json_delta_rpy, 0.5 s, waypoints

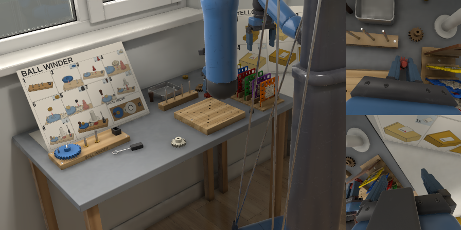R 550 -177 164, 0 0 -100, 0 -100 0, 94. L 481 95 52, 49 11 -87, 22 -98 0, 21. Base. Camera -1037 717 776, 85 -26 -45, -33 -94 -7

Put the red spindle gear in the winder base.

{"right": {"position": {"x": -0.2, "y": 0.1, "z": 0.1}}, "left": {"position": {"x": -58.7, "y": 172.4, "z": 25.4}, "rotation": {"roll": 0.0, "pitch": -0.1, "yaw": 26.8}, "grip": 0.00}, "base": {"forward": 0.0, "left": 0.1, "turn_left": 0.0}}
